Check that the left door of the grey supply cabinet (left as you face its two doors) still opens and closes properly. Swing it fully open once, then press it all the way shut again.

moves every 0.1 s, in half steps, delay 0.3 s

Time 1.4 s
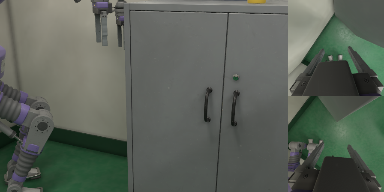C518 R460550554500600500535500406080e370439566 L473569643500600500535500406080e378466647

hold
R506500495502500496500
R518500487505498490500
R535502473508496485500
R556504460509496478500
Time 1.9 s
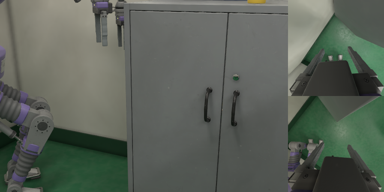C518 R460549553501600500535500406080e370439566 L473569643500600500535500406080e378466647

R572504451513496472500
R580504443514494471500
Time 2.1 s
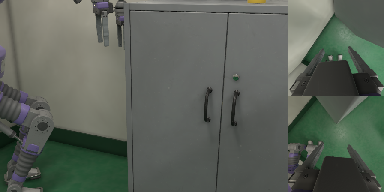C518 R465550550508600504537501407080e371439566 L473569643500600500535500406080e378466647

R586502440513494472500
R589502443511494474500
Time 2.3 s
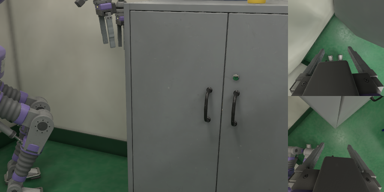C518 R471550546516598508538501408080e374440564 L473569643500600500535500406080e378466647

R589504446512496475500
R590504447512496475465
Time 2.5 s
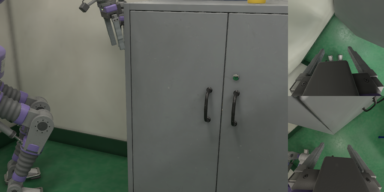C518 R483550537528595515541502409080e379442561 L473569643500600500535500406080e378466647

R591502449511496474500
R591502452510496475500
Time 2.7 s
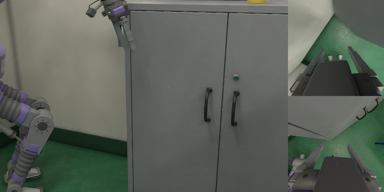C518 R490551533534592518542502409080e385446557 L473569643500600500535500406080e378466647

R593500453511496476500
R595500456511496476500
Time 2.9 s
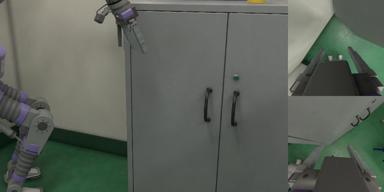C518 R500551528542588523544502410070e391450553 L473569643500600500535500406080e378466647

R595502459509496478500
R596502463509496478500
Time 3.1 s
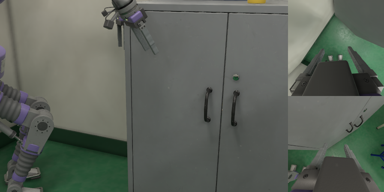C518 R513551521551581528546502411045e397455548 L473569643500600500535500406080e378466647

R591502466509496478500
R585500468509496481500
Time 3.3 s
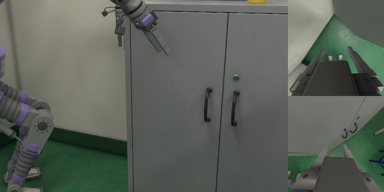C518 R523551517556576532548501412045e403462543 L473569643500600500535500406080e378466647

R570500476508498485500
R552500485505500487500
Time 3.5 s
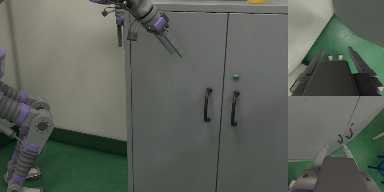C518 R533552513562570536549501413045e408469539 L473569643500600500535500406080e378466647

R530500491503500492500
hold
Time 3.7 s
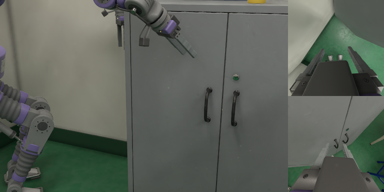C518 R540552511565566538550500414045e412477535 L473569643500600500535500406080e378466647

R501500499
hold
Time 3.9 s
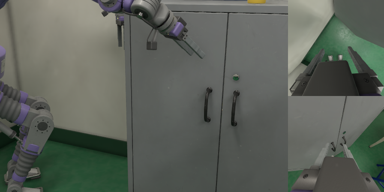C518 R542552510566564539550500414045e414481533 L473569643500600500535500406080e378466647

hold
R500504500 L500504500
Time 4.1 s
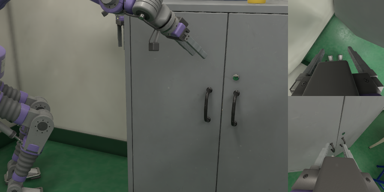C518 R542552510566564539550500414045e414481533 L473569643500600500535500406080e378466647

R500516500e501514501 L500514500e500514500
R500530500e501530501 L500530500e500530500
R500542500e501542501 L500542500e501542501
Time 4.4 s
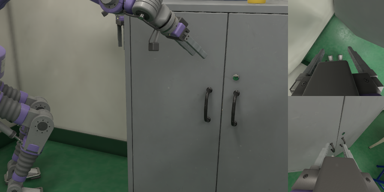C518 R542552510566564539550500414045e414481533 L473569643500600500535500406080e378466647

R500550500e503546503 L500550500e501546501
R501556501e504550502 L500556500e504548502
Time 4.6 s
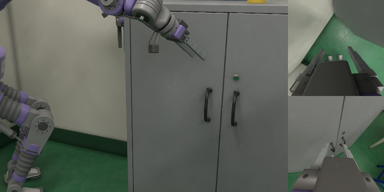C518 R542555510566564539550500414045e414484533 L473573643500600500535500406080e378469647

R501552501e506548503 L500554500e504548502
R500548500e504546504 L501548499e503546503
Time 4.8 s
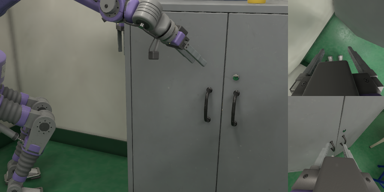C518 R542561510566564539550500414045e414489534 L473578643500600500535500406080e379474648

R500544500e504544504 L501542499e503544503
R501544499e504544504 L501544501e501544504
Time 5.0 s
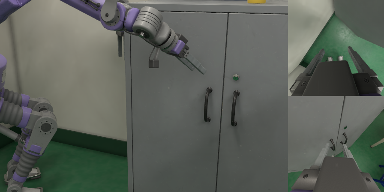C518 R543567510566564539550500414045e415495534 L473584643500600500535500406080e379479648

R501544499e504542504 L501544501e501542504
R500538500e504538504 L500540500e501538504
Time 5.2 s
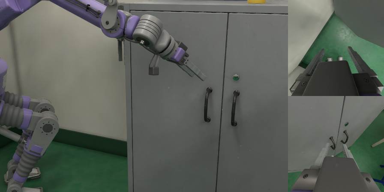C518 R543573510566564539550500414045e415499535 L473590643500600500535500406080e379484648

R500536500e503536506 L500538500e501538504
R500538500e504536504 L500538500e501536504
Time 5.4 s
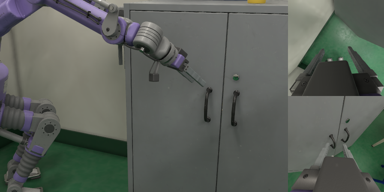C518 R543577510566564539550500414045e416504535 L473594643500600500535500406080e379489649

R500538500e504532504 L499536499e501532501
R499530499e503528503 L499530499e500528503
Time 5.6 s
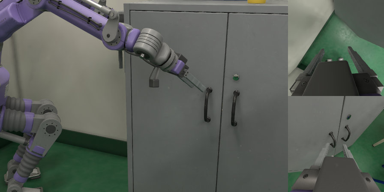C518 R543582510566564538550500414045e416508536 L473599643500600500535500406080e379493649

R497518500e500520503 L500518500e499520501
L500508500
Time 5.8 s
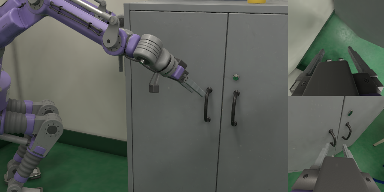C518 R543585510566564538550500414045e417512536 L473602643500600500535500406080e379497649

hold
hold
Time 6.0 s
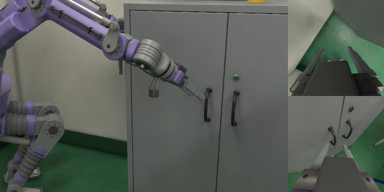C518 R542587510566564539550500414045e417514536 L473605643500600500535500406080e379499650

hold
L500500500
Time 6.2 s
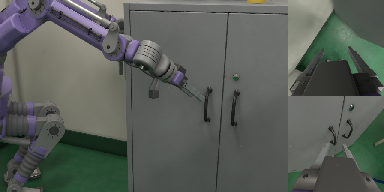C518 R542587510566564538550500413045e416514536 L473605643500600500535500406080e379499650

R506506503500500500489
R515518511
R526532517
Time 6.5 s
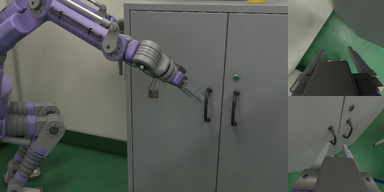C518 R542587510566564539550500414045e417514536 L473605643500600500535500406080e379499650

R536544524500498500500
R540546526
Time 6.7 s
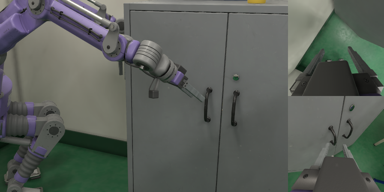C518 R543588510566564539550500414038e418516536 L473605643500600500535500406080e379499650

R537544526
R529536520
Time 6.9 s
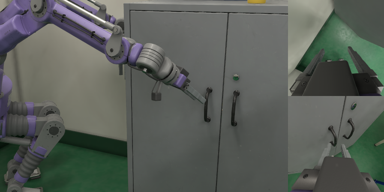C518 R548593513566564539551500414034e420520536 L473605643500600500535500406080e379499650

R521526514
R512516508
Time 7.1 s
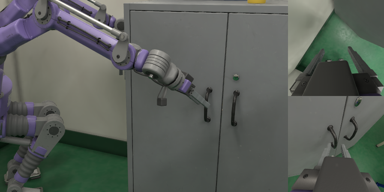C518 R551597516566564539551500414034e422526536 L473605643500600500535500406080e379499650

hold
hold
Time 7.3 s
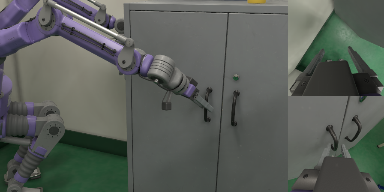C518 R554601518566564539551500414034e424529536 L473605643500600500535500406080e379499650

R500498500500500500466
R500500500
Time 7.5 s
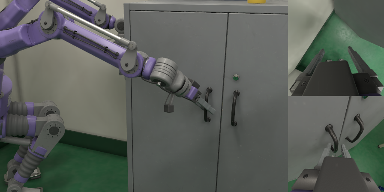C518 R555602518566564539551500414034e424530536 L473605643500600500535500406080e379499650

hold
hold
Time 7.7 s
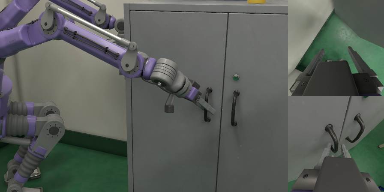C518 R555602518566564539551500414034e424530536 L473605643500600500535500406080e379499650

hold
hold
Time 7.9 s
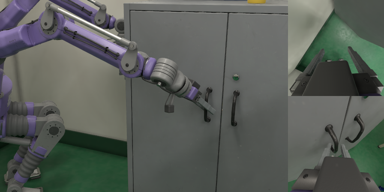C518 R555602518566564539551500414019e424530536 L473605643500600500535500406080e379499650

R500500500501500501500
hold
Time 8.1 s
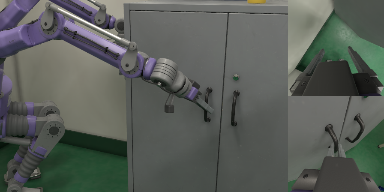C518 R555602518566564539551499414012e424530537 L473605643500600500535500406080e379499650

hold
R495500494501504501500
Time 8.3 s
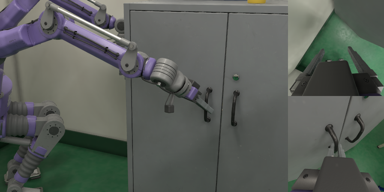C518 R555602518566564539551499414012e424530537 L473605643500600500535500406080e379499650

R491500484501508501500
R480500469503514503500
R469500455503520503500
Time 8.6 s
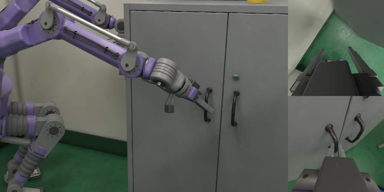C518 R555602518566564538551499414012e424529537 L473605643500600500535500406080e379499650

R456500443503526503500
R448500437503530503500
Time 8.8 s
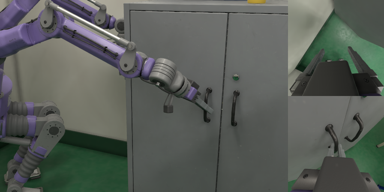C518 R553602515568564535547498412012e423527537 L473605643500600500535500406080e379499650

R436500433503532503500
R428500433504534502500
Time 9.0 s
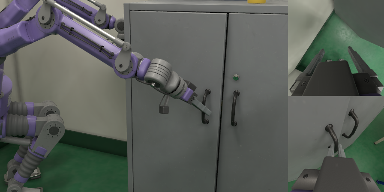C518 R550602511571564530541498409012e421522537 L473605643500600500535500406080e379499650

R422500436503536500500
R418500443503536500500
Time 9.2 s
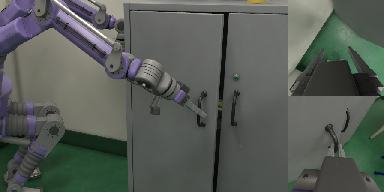C518 R544602503574564522529498404012e418516537 L473605643500600500535500406080e379499650

R413500449503536500500
R409500453503536500500
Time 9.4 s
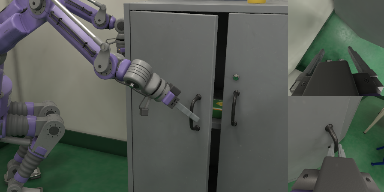C518 R536602496576564512516499401012e414510538 L473605643500600500535500406080e379499650

R405500462503536500500
R404500469503536500500
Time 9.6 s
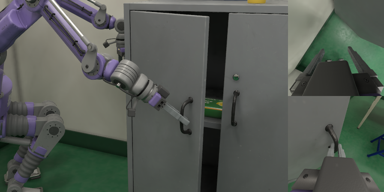C518 R525602488577564498499498400012e411505539 L473605643500600500535500406080e379499650

R402500476503536500500
R400500483504536499500
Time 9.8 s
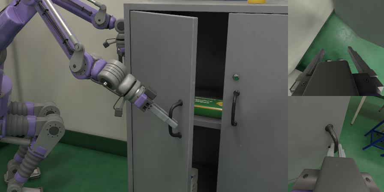C518 R515602483576564487485498401012e407500541 L473605643500600500535500406080e379499650

R400500491504536499500
R400500497504536499500
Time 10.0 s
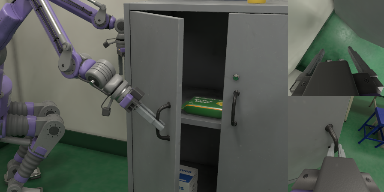C518 R505602480573564477471498404012e404496543 L473605643500600500535500406080e379499650

R399500505504536499500
R398500512504536499500
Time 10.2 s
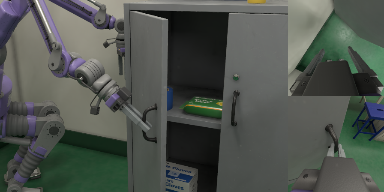C518 R497602478570564469461498408012e401492545 L473605643500600500535500406080e379499650

R400500521504536499500
R403500527503536497500
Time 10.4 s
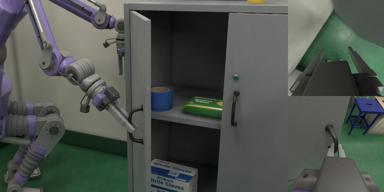C518 R483602478564564457446498416012e398489548 L473605643500600500535500406080e379499650

R404500534503536497500
R408500541503536497500
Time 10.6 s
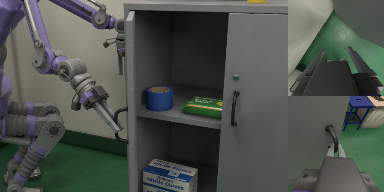C518 R472602479557564449435498424012e395487552 L473605643500600500535500406080e379499650

R410500547503536497500
R416500553503536497500
